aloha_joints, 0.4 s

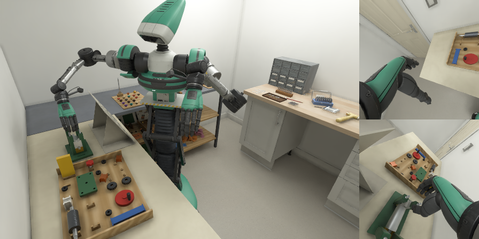R joints 83 105 -101 111 117 -47 -58, 340 -416 1050, 2 0 -100, 67 74 1, 41, tips 14 19 124, 21 75 126, 4 75 125, -12 76 122, -28 77 109. L joints 52 45 -27 114 48 -102 36, 495 226 1234, 0 0 -100, -100 0 0, 96, tips 15 12 123, 21 -106 124, 4 -106 125, -13 -107 122, -28 -104 102. Torso joints 415. Base. Camera 1167 324 1631, -86 -16 -48, -19 98 2
[0.913, 0.782, -0.477, 1.985, 0.832, -1.773, 0.636, 1.00, 0.015, 0.012, 0.123, 0.021, -0.106, 0.124, 0.004, -0.106, 0.125, -0.013, -0.107, 0.122, -0.028, -0.104, 0.102, 1.453, 1.836, -1.754, 1.946, 2.049, -0.827, -1.015, 0.43, 0.014, 0.019, 0.124, 0.021, 0.075, 0.126, 0.004, 0.075, 0.125, -0.012, 0.076, 0.122, -0.028, 0.077, 0.109, 0.415, 0.000, 0.000, 0.000]

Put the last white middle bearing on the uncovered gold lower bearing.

[0.912, 0.783, -0.476, 1.986, 0.832, -1.773, 0.636, 1.00, 0.015, 0.012, 0.123, 0.021, -0.106, 0.124, 0.004, -0.106, 0.125, -0.013, -0.107, 0.122, -0.028, -0.104, 0.102, 1.473, 1.869, -1.664, 1.977, 2.042, -0.921, -0.953, 0.43, 0.015, 0.018, 0.124, 0.021, 0.075, 0.126, 0.004, 0.075, 0.125, -0.012, 0.076, 0.122, -0.028, 0.078, 0.109, 0.415, 0.000, 0.000, 0.000]
